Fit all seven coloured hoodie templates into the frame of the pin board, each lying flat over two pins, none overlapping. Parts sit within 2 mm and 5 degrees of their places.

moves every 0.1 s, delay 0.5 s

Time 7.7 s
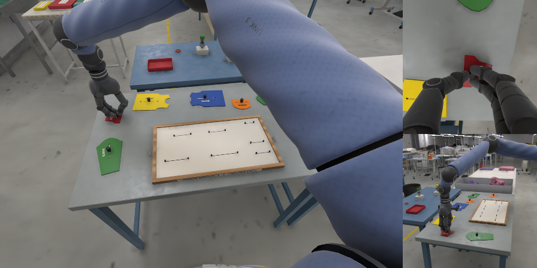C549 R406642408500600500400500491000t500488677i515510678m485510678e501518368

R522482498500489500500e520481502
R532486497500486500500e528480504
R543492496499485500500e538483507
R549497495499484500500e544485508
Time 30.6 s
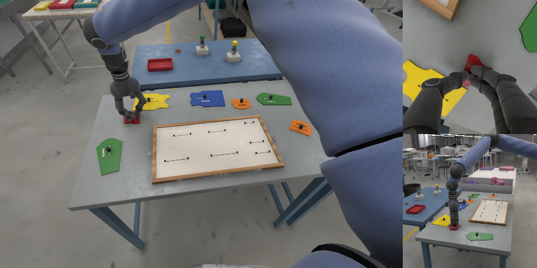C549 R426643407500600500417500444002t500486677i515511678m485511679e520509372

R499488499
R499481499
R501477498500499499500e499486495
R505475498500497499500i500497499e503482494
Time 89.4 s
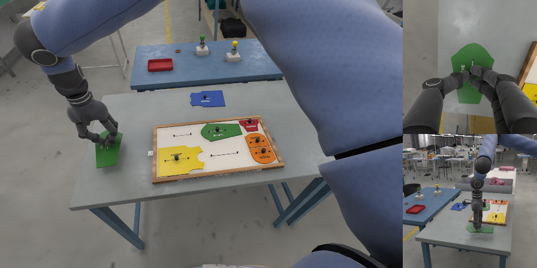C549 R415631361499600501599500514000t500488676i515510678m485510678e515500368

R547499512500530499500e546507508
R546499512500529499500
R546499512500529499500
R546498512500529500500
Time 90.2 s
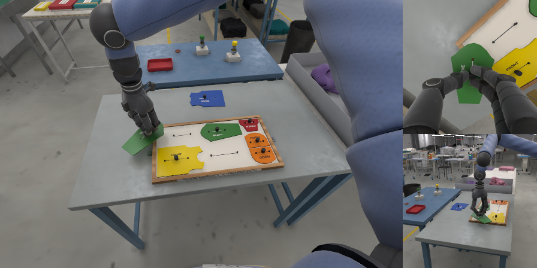C549 R454629372499600501574501433000t500488676i515510678m485510678e555504376

R522511506500523499500e522514501
R514513503500516499500e513513502
R506512501500508499500e505510502
R501509499
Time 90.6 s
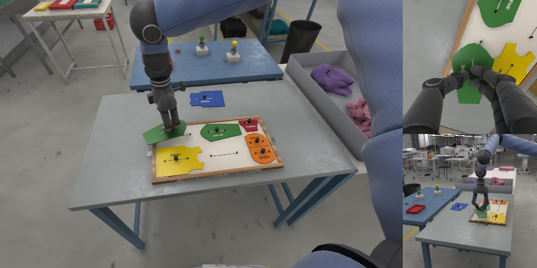C549 R474630378499600500534501406000t500488676i515510678m485510678e575508376

hold
R499500499501500500500
hold
hold
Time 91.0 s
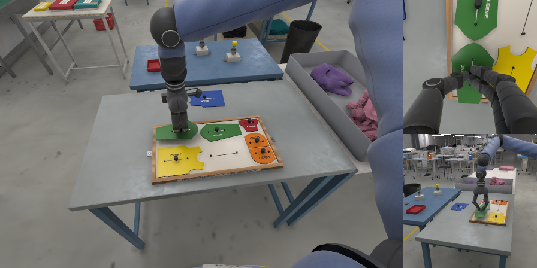C549 R480635379500600500514500401000t500488676i515510678m485510678e581512376

hold
hold
hold
R499499499499500501500
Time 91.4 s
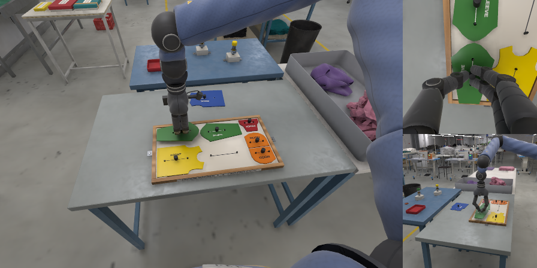C549 R480636379500600501514501401000t500488676i515510678m485510678e581513376

R499500499
R499501500498499502500
R499502500498499502500
R499502500498500501500
R499503499499500501500
R499504499
R500504499
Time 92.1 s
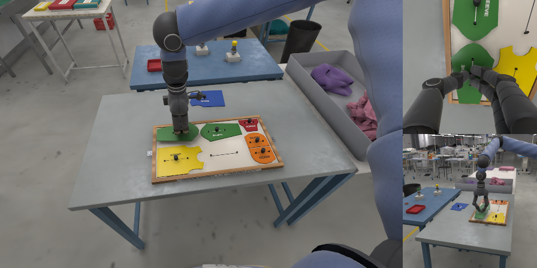C549 R480637379499600500514500401000t500488676i515510678m485510678e582514376

R499503499
R499504499
R499503499
hold
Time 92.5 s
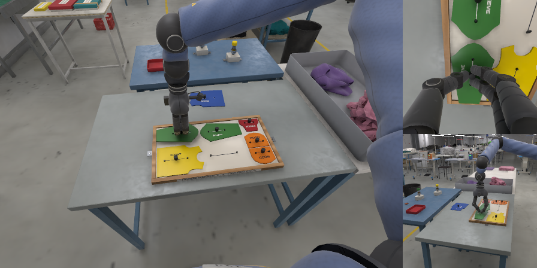C549 R480639379497600497515498401000t500488676i515510678m485510678e584516377

hold
hold
Rt500502499i500499499m500499499
Rt500497500i500503500m500503500
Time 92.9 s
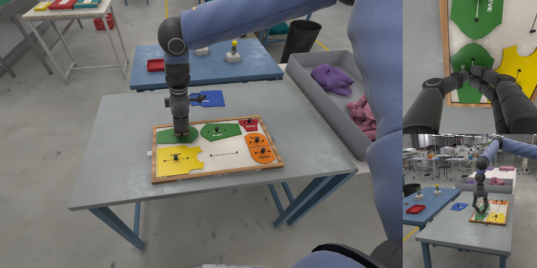C549 R480641379497600497515498401000t500488676i515510678m485510678e583518377

Rt500494500i500506500m500507500
Rt500493500i500507500
Ri500506501m500506501
Rt500498500m500502500
Ri500501500
Ri500499500
Ri500499500
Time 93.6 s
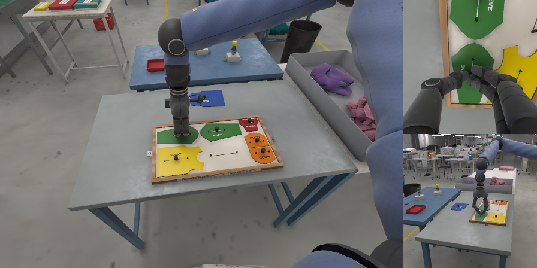C549 R480641379497600497515498401008t500484676i515514677m485515678e583518377

hold
Rt500495500i500505500m500505500
R499494499t500493500i500507500m500507500
R499488499
R500483499
R500481499
R501482504
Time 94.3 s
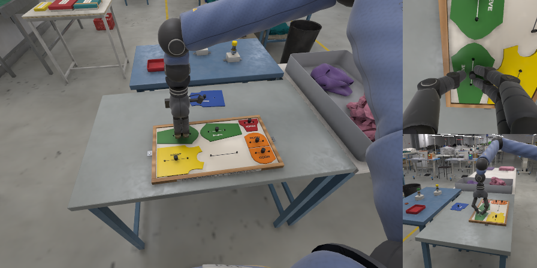C549 R480641379497600497515498401016t500480676i515518678m485518678e583518377

R503485510500501499500
R507492520e504493497
R511497529501501499500e506497498
R515499539501502499500e507502499
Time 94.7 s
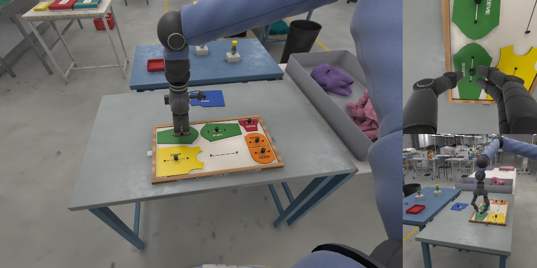C549 R480635379497600497515498401028t500474676i515524678m485524678e584514376

R517499545501502499500e508503499
R518498548501502499500e506502499
R518498548e503502500
R518498548501502499500e501503501
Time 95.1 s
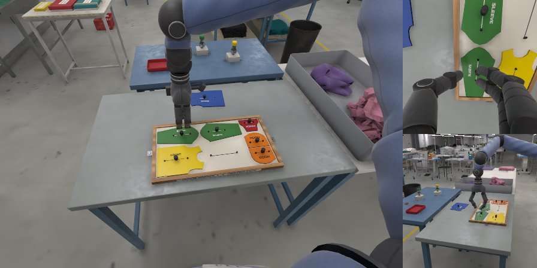C549 R483632388498600498514498401028t500474676i515524678m485524678e586511375

R518499548502502499500e497504502
R518499548e496504502
R518499547502501499500e493504503
R516501541502502499500e491506504
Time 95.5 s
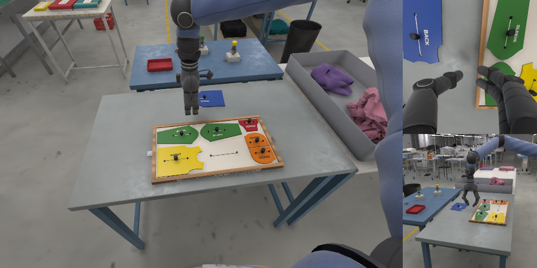C549 R492632411498600498511498401028t500474676i515524678m485524678e589512374

R512503533502502499500e491507504
R508506523
R505508514501501499500
R502508506
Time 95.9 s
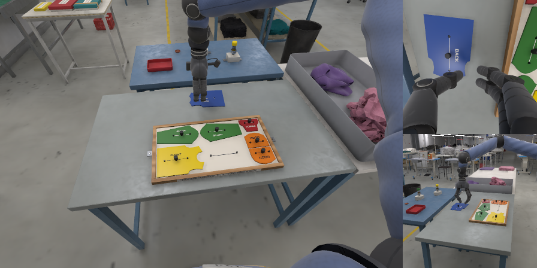C549 R500632432500600498508499400028t500474676i515524678m485524678e587513375

R500505501
hold
R499499498501500500500
hold
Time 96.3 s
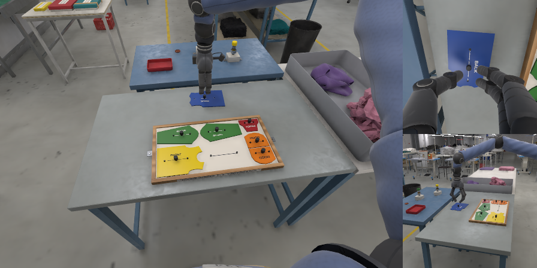C549 R504635441500600499506499400028t500474676i515524678m485524678e584515376

hold
R499503499t500501500i500499500m500499500
R499508498t500504499i500496499m500497499
R499512498t500500501i500499500m500500501
